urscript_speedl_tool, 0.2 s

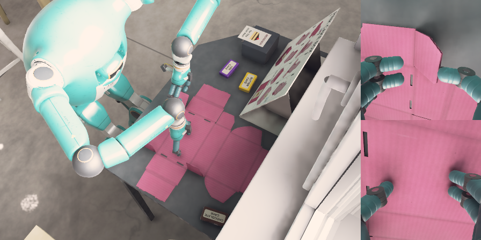R -121 1165 591, 1 100 1, 29 -1 96, 73, tips 0 -46 145, 12 44 147, -12 45 147. L -122 1136 775, -12 97 -20, 48 24 84, 39, tips 0 28 129, 12 -28 130, -12 -28 130. Base. Camera 1185, -9 86 51, 99 11 0

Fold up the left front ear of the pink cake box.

speedl(in_tool([0.000, 0.000, 0.000, 0.00, 0.00, 0.00]), a=5) # right
rq_move(88) # right
set_thumb([0.000, 0.000, 0.000]) # right
set_index([0.000, 0.000, 0.000]) # right
set_middle([0.000, 0.000, 0.000]) # right
speedl(in_tool([0.001, 0.069, 0.008, 0.00, 0.00, 0.00]), a=5) # left
rq_move(184) # left
set_thumb([0.000, 0.000, 0.000]) # left
set_index([0.000, 0.000, 0.000]) # left
set_middle([0.000, 0.000, 0.000]) # left
set_base([0.000, 0.000, 0.00])
